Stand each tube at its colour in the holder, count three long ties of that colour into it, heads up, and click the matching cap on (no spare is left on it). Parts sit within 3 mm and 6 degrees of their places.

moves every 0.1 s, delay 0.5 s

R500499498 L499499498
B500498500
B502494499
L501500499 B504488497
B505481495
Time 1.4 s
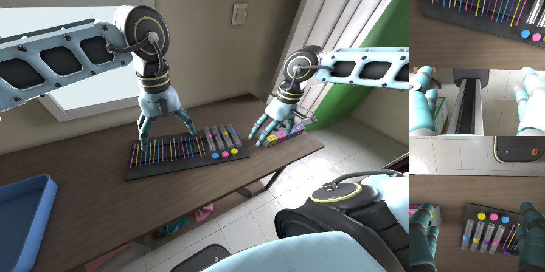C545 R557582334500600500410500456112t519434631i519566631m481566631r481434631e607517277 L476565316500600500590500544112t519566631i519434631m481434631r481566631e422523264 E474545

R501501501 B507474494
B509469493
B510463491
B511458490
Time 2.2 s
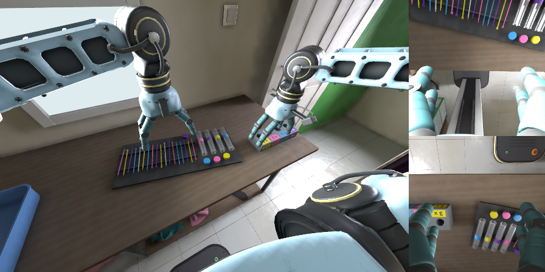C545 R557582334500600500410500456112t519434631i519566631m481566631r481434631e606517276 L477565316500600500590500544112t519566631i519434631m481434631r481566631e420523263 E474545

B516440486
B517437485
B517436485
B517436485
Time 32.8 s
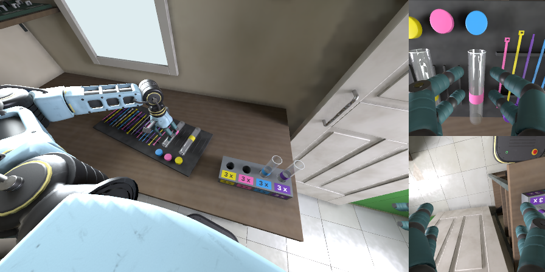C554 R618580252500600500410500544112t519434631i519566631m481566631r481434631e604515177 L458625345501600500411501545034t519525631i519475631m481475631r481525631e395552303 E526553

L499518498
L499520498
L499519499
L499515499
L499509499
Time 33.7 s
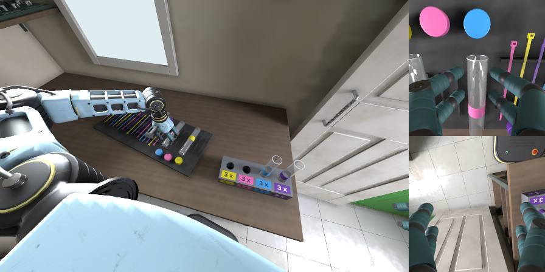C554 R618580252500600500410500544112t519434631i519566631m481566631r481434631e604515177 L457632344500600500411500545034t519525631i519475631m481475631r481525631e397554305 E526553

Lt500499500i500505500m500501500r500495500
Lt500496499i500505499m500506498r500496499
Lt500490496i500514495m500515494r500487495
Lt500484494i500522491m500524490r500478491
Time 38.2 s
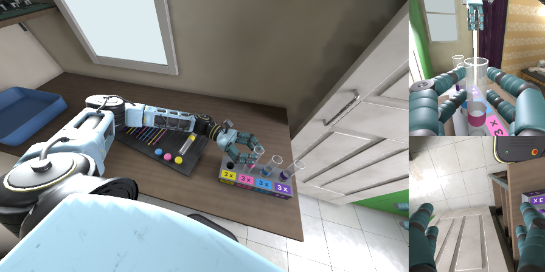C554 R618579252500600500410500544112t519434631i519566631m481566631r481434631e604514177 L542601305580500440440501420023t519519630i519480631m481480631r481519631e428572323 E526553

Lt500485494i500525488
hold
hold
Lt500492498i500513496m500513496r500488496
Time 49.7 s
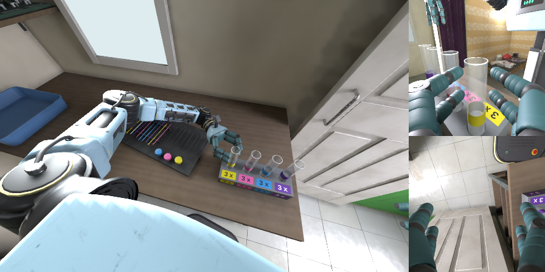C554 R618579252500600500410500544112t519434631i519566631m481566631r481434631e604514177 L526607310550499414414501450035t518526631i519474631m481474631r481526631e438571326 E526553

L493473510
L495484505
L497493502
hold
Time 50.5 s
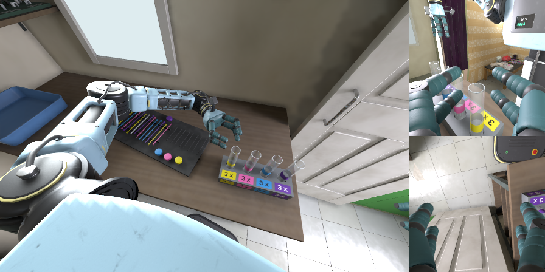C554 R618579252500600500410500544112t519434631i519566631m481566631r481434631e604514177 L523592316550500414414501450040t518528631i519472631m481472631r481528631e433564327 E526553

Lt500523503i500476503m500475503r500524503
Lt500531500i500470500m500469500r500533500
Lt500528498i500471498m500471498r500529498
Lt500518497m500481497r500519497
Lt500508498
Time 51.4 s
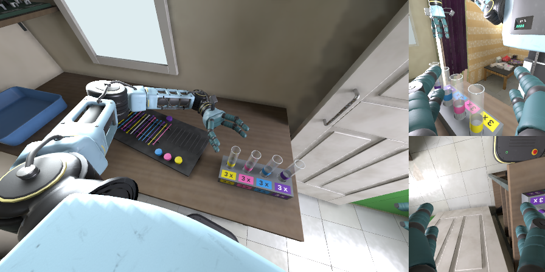C554 R618579252500600500410500544112t519434631i519566631m481566631r481434631e604514177 L522591316550499414414501450105t518562633i519441633m481440633r481560633e433563327 E526553

L492489500510500492500t500489499i500510499r500490499
L484489501520500484500t500490499i500509499m500509499r500491499
L475494502530502476500t500489498i500510499m500510499r500491499
L469500502536504471500t500488493i500511497m500510499r500489498
L467505503540506469500t500486486i500512491m500511492r500489492
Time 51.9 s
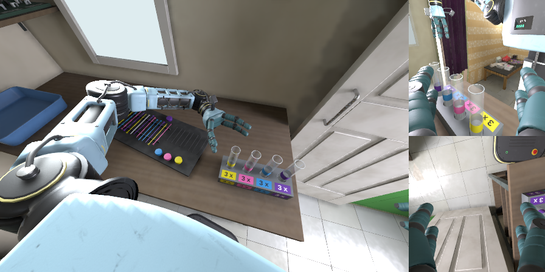C554 R618579252500600500410500544112t519434631i519566631m481566631r481434631e604514177 L522591316550499414414501450112t518566631i519434632m481434631r481566632e433563327 E526553

L467508504541509468500t500484483i500515485m500513486r500487486
L467510504541512469500t500487486i500516483m500516482r500484483
L467511504541515470500t500490490i500513486m500514485r500486485
L466512504541517471500t500491495i500509490m500510489r500490489
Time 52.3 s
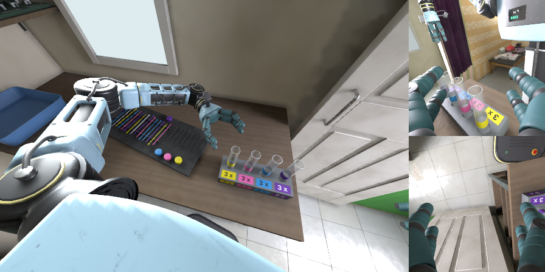C554 R618579252500600500410500544112t519434631i519566631m481566631r481434631e603514177 L518588316551508414415524452083t518548631i519449631m481449631r481551631e427561326 E526553

L466512504540520472500t500490497i500509494m500509493r500491493
L466513504540522474500t500490499i500509497m500508496r500491496
L466514504539525475500t500495500i500510499m500510499r500490499
L466514505539527477500t500496500i500505499m500505499r500495499
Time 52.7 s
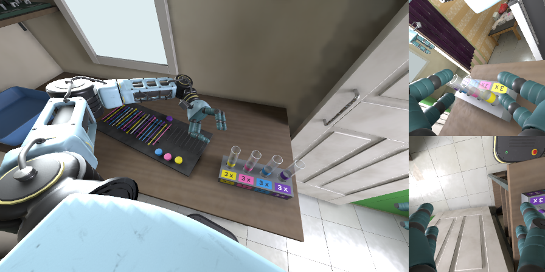C554 R618579252500600500410500544112t519434631i519566631m481566631r481434631e604514177 L507591318551530419431570482048t519530614i519466619m481464621r481536620e417558321 E526553

L466514505538529478500i500505500m500505500r500495500
L466514505537531480500i500501499m500501499r500499499
L466515505537533481500t500497498i500505497m500505497r500495497
L466515506536535483500t500499499i500502499m500502499r500499499
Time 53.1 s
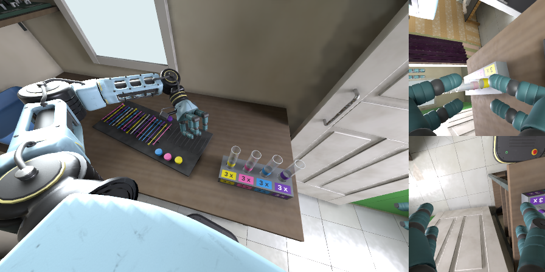C554 R618579252500600500410500544112t519434631i519566631m481566631r481434631e604514177 L496596320548550428460586533025t518519609i519477610m481476609r481523609e407557315 E526553

L466515506535537485500t500497498i500504498m500504498r500496498
L466516506534539488500t500500501i500500501m500500501r500500501
L466516506533540490500t500501502i500499502m500500502r500500502
L465516506532542492500t500502502i500499502
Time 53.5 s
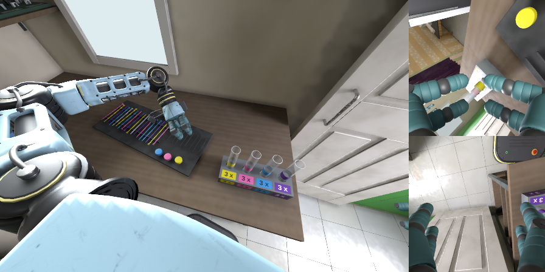C554 R618579252500600500410500544112t519434631i519566631m481566631r481434631e604514177 L484601322543568441501565576015t518515609i519483609m481483609r481517609e400555308 E526553

L465516506531543494500m500500501
L465517506530544496500t500501500
Re500499500 L465518506528544498500e487497474
L465519507527545501500
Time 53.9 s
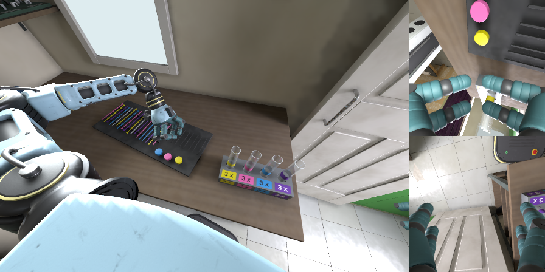C554 R618579252500600500410500544112t519434631i519566631m481566631r481434631e604514177 L472607325535583456546525585010t518512607i519487607m481486607r481514607e394553301 E526553

L466520507526546503500
L466522507524547505500
L467523507522546507500
L470525506519541508500
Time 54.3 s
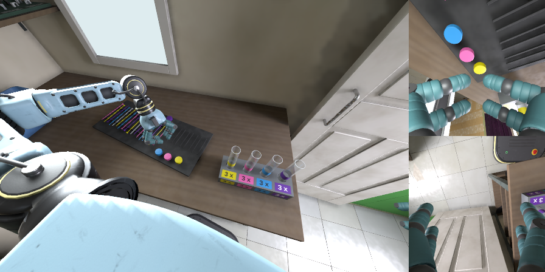C554 R618579252500600500410500544112t519434631i519566631m481566631r481434631e604514177 L460614327525593475583492555013t518514609i519485609m481485609r481515609e388550292 E526553

L476525506516534508500
L484520504511522506500
L492514502506512504500
L497507500
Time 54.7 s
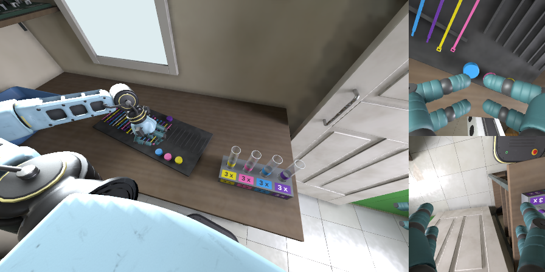C554 R618579252500600500410500544112t519434631i519566631m481566631r481434631e604514177 L448621331515599494599485500013t518515609i519485609m481485609r481515609e385549283 E526553

hold
hold
hold
L501504500
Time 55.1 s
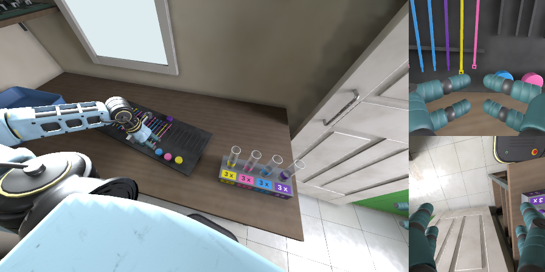C554 R618579252500600500410500544112t519434631i519566631m481566631r481434631e604514178 L439630333507599509590497457013t518515609i519485609m481485609r481515609e384547279 E526553

L501508500
L502514501
L501516501
L501514501501499500500
L500510500
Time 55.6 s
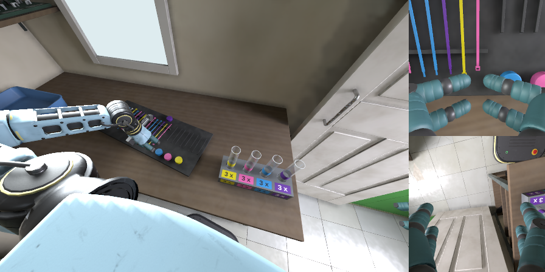C554 R618579252500600500410500544112t519434631i519566631m481566631r481434631e604514177 L438632334506599511588500453013t518515609i519485609m481485609r481515609e384547279 E526553

hold
L500502500500500500500t500495500i500505500m500505500r500495500
L500500500
L501499501t500495500i500505500m500505500r500495500
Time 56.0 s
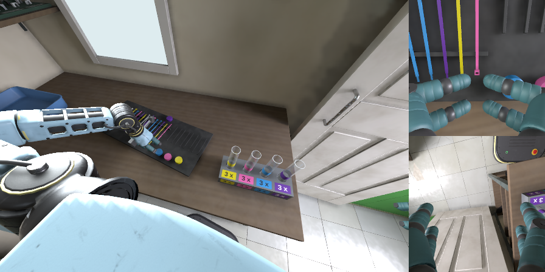C554 R618579252500600500410500544112t519434631i519566631m481566631r481434631e604514177 L439636334506599510588500453013t518515609i519485609m481485609r481515609e384548282 E526553

Lt500495500i500505500m500505500r500495500
Lt500495500i500505500m500505500r500495500
Lt500495500i500505500m500505500r500495500
Lt500499499i500501499m500501499r500499499
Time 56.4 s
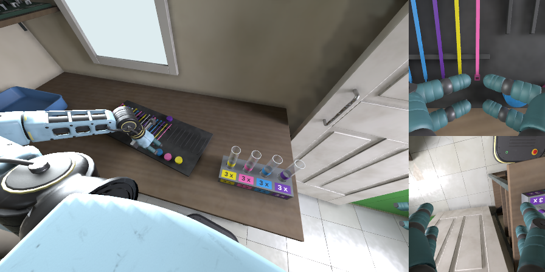C554 R618579252500600500410500544112t519434631i519566631m481566631r481434631e604514177 L439638334506599511589500454013t518515609i519485609m481485609r481515609e385549283 E526553

Lt500498498i500503498m500503498r500497498
Lt500496497i500506495m500505496r500494496
Lt500494496i500509494m500508494r500492494
hold
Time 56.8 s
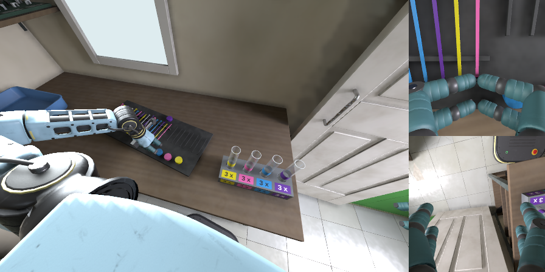C554 R618579252500600500410500544112t519434631i519566631m481566631r481434631e604514177 L439638335506599511589500454000t518507609i519492609m481492609r481508609e385549284 E526553

Lr500493495
Li500509493
hold
L500496499
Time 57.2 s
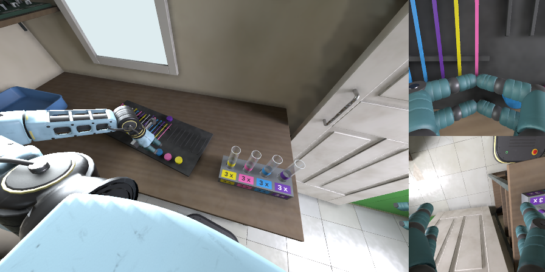C554 R618579252500600500410500544112t519434631i519566631m481566631r481434631e604514177 L439638335506599511589500454000t519506609i519493609m481494608r481506609e385549284 E526553

L500491499
L504477497499499500500
L510463494497498499500e497500491
L523452486493496498500
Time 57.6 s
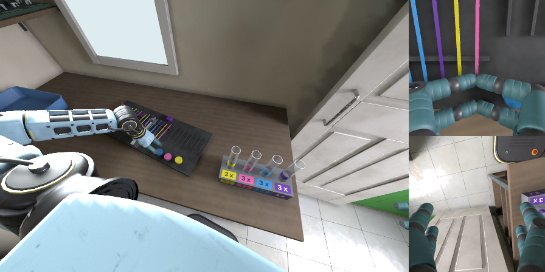C554 R618579252500600500410500544112t519434631i519566631m481566631r481434631e604514177 L439638335506599511589500454000t519506609i519493610m481494608r481505608e385549284 E526553

L536448479489494497500
L547448474485492497500
L552449472483491497500
L555451471482490497500
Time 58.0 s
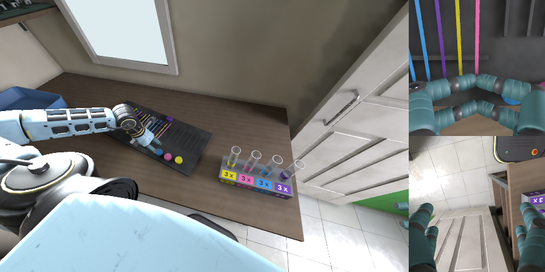C554 R618579252500600500410500544112t519434631i519566631m481566631r481434631e604514177 L439635335506599511589500454000t519506609i519493610m481494608r481505608e385548282 E526553

L555452471482490498500
L555453470482490498500
L556453470481491498500
L557454470481491498500
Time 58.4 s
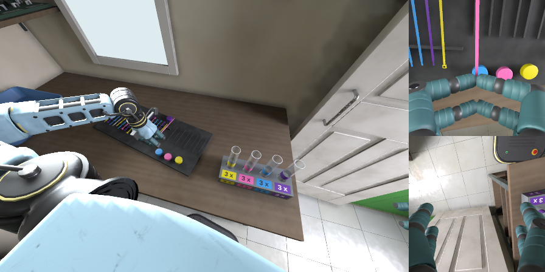C554 R618579252500600500410500544112t519434631i519566631m481566631r481434631e604514178 L450618329508600501592493460000t519506609i519493610m481494608r481505608e385549284 E526553

Re500501500 L557454470480491499500e543495546
L558455470480490500500e548492543
L558455470480490501500e549489538
L559456470480490501500
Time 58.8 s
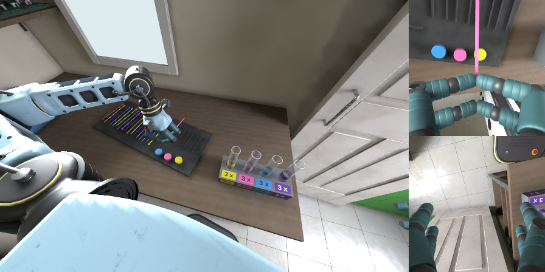C554 R618579252500600500410500544112t519434631i519566631m481566631r481434631e604514177 L469602319512598483595484474000t519506609i519493610m481494608r481505608e392551298 E526553

L559457470479491501500
L560457470479491502500
L560458471479491502500
L561460471478491503500
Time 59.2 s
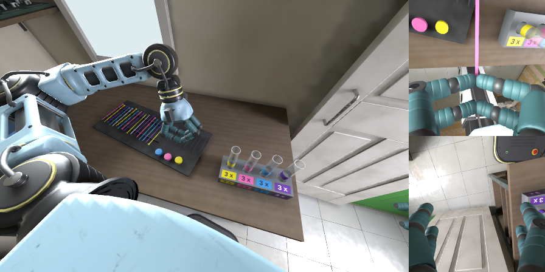C554 R618579252500600500410500544112t519434631i519566631m481566631r481434631e604514177 L488586309515592463597479489000t519506609i519493610m481494608r481505608e406550314 E526553

L563462472477491503500
L565466473476491504500
L565472476476491505500
L557488483479493505500e551504499
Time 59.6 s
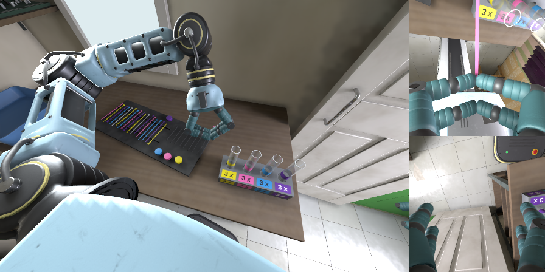C554 R618578252500600500410500544112t519434631i519566631m481566631r481434631e604514177 L508570299518582445598481504000t519506609i519493610m481494608r481505608e425545325 E526553

L546504491482494504500
L528513498488496502500
L513513502
L503508502
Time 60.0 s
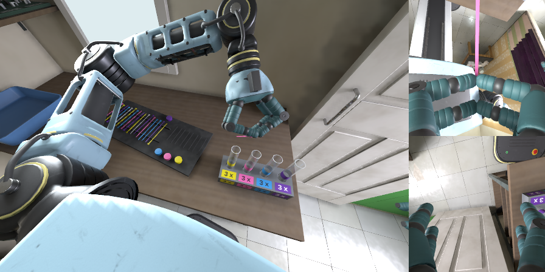C554 R618578252500600500410500544112t519434631i519566631m481566631r481434631e603514177 L530557289520566428598489517000t519506609i519493610m481494608r481505608e445543330 E526553

hold
L499501499500499500500
hold
hold
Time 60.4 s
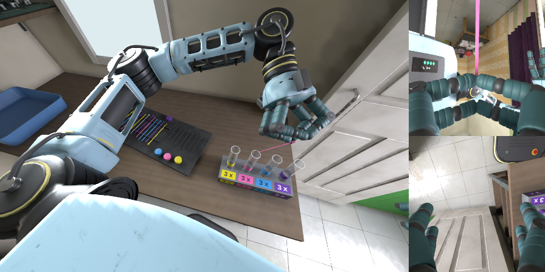C554 R617579252500600500410500544112t519434631i519566631m481566631r481434631e603514177 L546554285521552417597499524000t519506609i519493610m481494608r481505608e460545329 E526553

L499500500
hold
L498501501
L497503503
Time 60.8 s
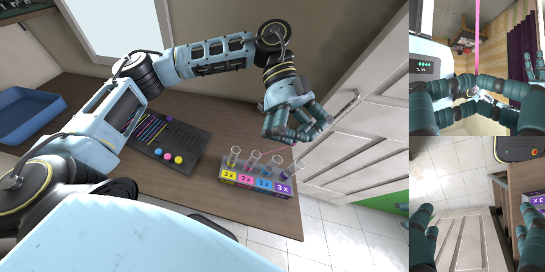C554 R617579252500600500410500544112t519434631i519566631m481566631r481434631e603514177 L548557285523549416597500526000t519506609i519493610m481494608r481505608e461547329 E526553

L496509506
L496519510
L495528514
L494533516
L493535519499500501500
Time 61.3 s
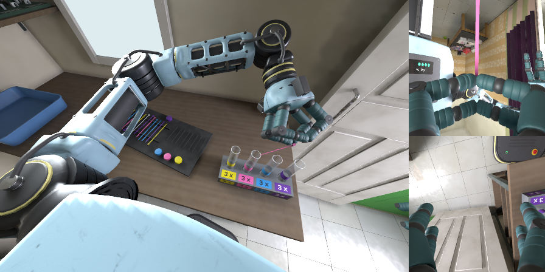C554 R618579252500600500410500544112t519434631i519566631m481566631r481434631e603514177 L548558286523549416596500526000t519506609i519493610m481494608r481505608e460547329 E526553

L493534522499500502500
L494534522499500503500
L495536519500500503500
L496539515500500504500
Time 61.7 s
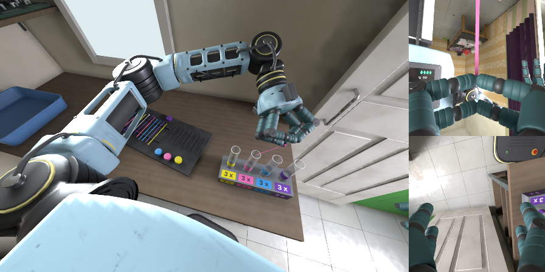C554 R618579252500600500410500544112t519434631i519566631m481566631r481434631e603514177 L547564289523549416596500526000t519506609i519493610m481494608r481505608e459550330 E526553

L497540512500500504500
L498536508
L498527505500500502500
L498516502
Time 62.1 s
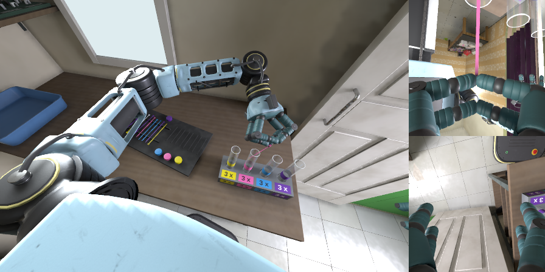C554 R618579252500600500410500544112t519434631i519566631m481566631r481434631e603514177 L545576297522548415596503526000t519506609i519493610m481494608r481505608e458556330 E526553

L498508501
hold
hold
hold
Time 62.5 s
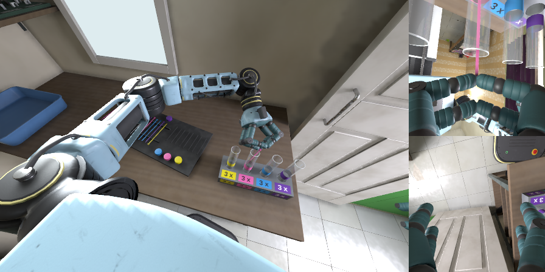C554 R618579252500600500410500544112t519434631i519566631m481566631r481434631e603514177 L545590301520548414596507526000t519506609i519493610m481494608r481505608e459561329 E526553

hold
L499499499
hold
hold
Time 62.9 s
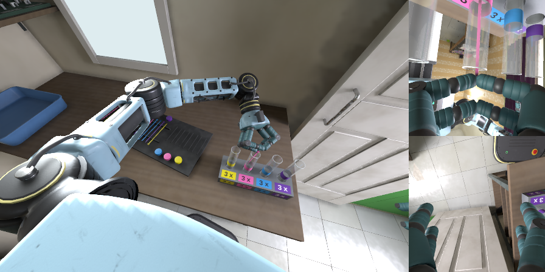C554 R618579252500600500410500544112t519434631i519566631m481566631r481434631e603514177 L544593301520548414596508526000t519506609i519493610m481494608r481505608e460563329 E526553

hold
L498498500t500497499i500506496m500504498r500496498
L498497500t500499500i500501500m500501500r500499500
L498495500t500502500i500498500m500498500r500502500
L496491499501500500500t500509500i500492500m500492500r500508500
L486483501504501499500
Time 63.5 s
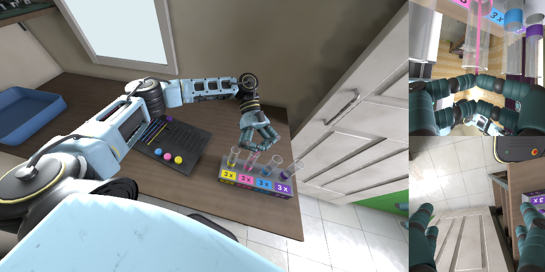C554 R618579252500600500410500544112t519434631i519566631m481566631r481434631e603514177 L545593301520548415596508526000t519506609i519493610m481494608r481505608e460563329 E526553

L472478503508503497500i500494499r500507500
L452487507514506495500
L437501510518508494500m500498500e445483501
L428515513520510494500t500500499
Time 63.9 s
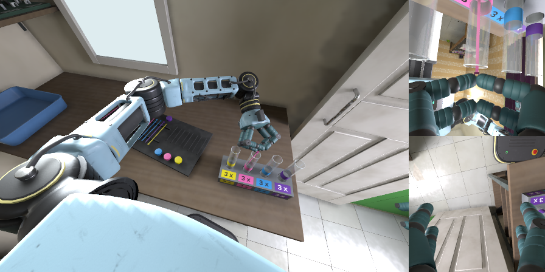C554 R618579252500600500410500544112t519434631i519566631m481566631r481434631e603514177 L544592302520548415596508526000t519507610i519492610m481493609r481507609e459562329 E526553

L426524514521511494500
L427529515521512495500
L429530516520512496500
L429531518520512497500
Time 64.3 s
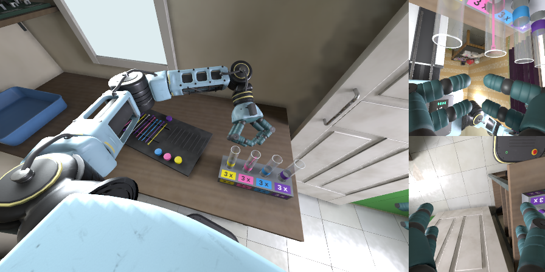C554 R617579252500600500410500544112t519434631i519566631m481566631r481434631e603514177 L534587303519557420597501523013t519515610i519485609m481486609r481514609e451558330 E526553

L429531519520513498500
L429531519520513498500
L430531520519513499500
L430531521519513500500
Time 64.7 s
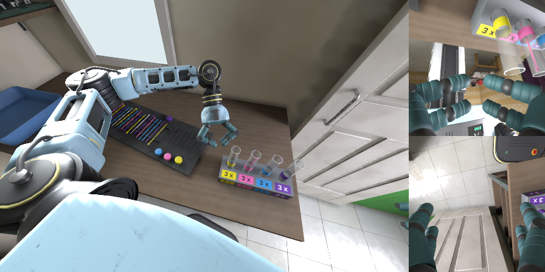C554 R618579252500600500410500544112t519434631i519566631m481566631r481434631e604514177 L510595308515574434599489511013t519515609i519485609m481485609r481515609e429555327 E526553

L430531521519514500500
L429530522519514501500
L429529522519515501500
L430528523518514502500
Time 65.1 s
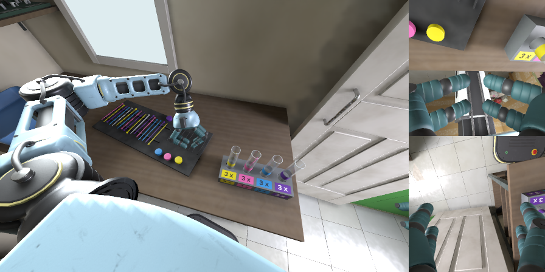C554 R618579252500600500410500544112t519434631i519566631m481566631r481434631e604514177 L486606315510587451599485494013t519515609i519485609m481485609r481515609e410555318 E526553

L431527522518514503500
L438525520516513504500
L448522517514511504500
L464516512510507503500
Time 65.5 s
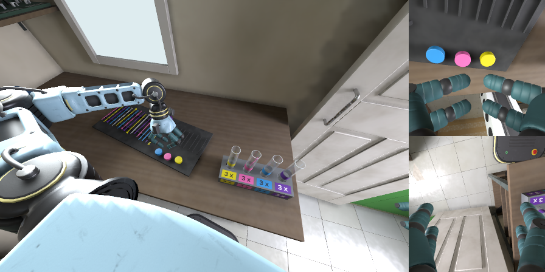C554 R618579252500600500410500544112t519434631i519566631m481566631r481434631e604514177 L465616322506594467597486478013t519515609i519485609m481485609r481515609e395554303 E526553

L478510506506504502500e495500489
L490505502503502501500
hold
hold
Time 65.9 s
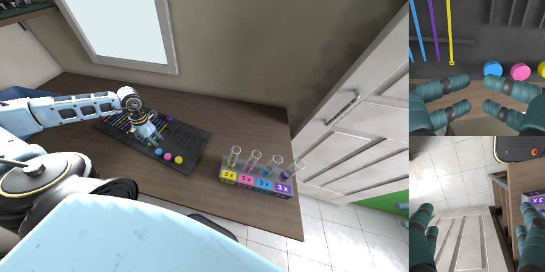C554 R618578252500600500410500544112t519434631i519566631m481566631r481434631e604514177 L440626331500599488591495459013t519515609i519485609m481485609r481515609e387550289 E526553

hold
hold
hold
hold
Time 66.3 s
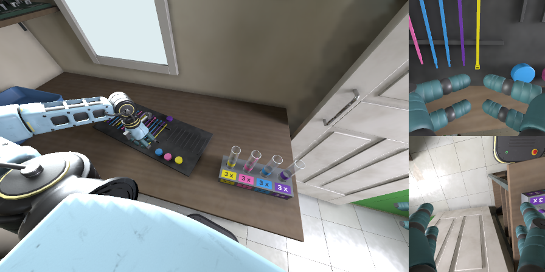C554 R618579252500600500410500544112t519434631i519566631m481566631r481434631e604514177 L433630334498600495589500455013t519515609i519485609m481485609r481515609e385549284 E526553

L500500500
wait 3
L501503498
L502508498
L501514498
L501517498
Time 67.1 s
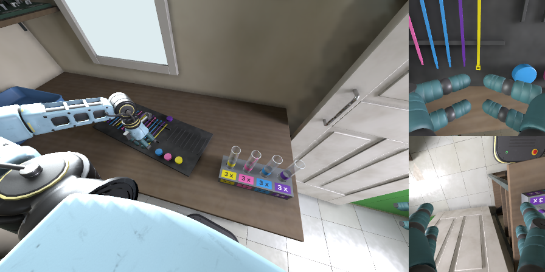C554 R618579252500600500410500544112t519434631i519566631m481566631r481434631e604514177 L432631334497600496589500454013t519515609i519485609m481485609r481515609e385550284 E526553

L499514498
L500509499
L500504499
Lt500495500i500505500m500505500r500495500
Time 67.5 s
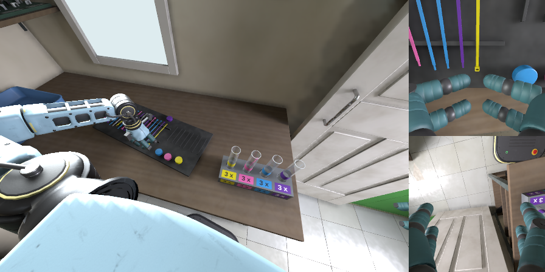C554 R618579252500600500410500544112t519434631i519566631m481566631r481434631e604514177 L433632334497600496589500454013t519515609i519485609m481485609r481515609e385550284 E526553

hold
L500500500i500505500r500495500
Lt500495500i500505500m500505500r500495500
Lt500495500i500505500m500505500r500495500
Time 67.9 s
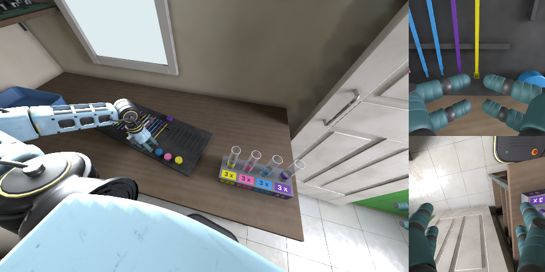C554 R618579252500600500410500544112t519434631i519566631m481566631r481434631e604514177 L433637334497600495589500454013t519515609i519485609m481485609r481515609e386550286 E526553

Lt500495500i500505500r500495500
Lt500499500i500501500m500501500r500499500
Lt500498499i500503498m500503498r500497498
Lt500496497i500507495m500506496r500494495
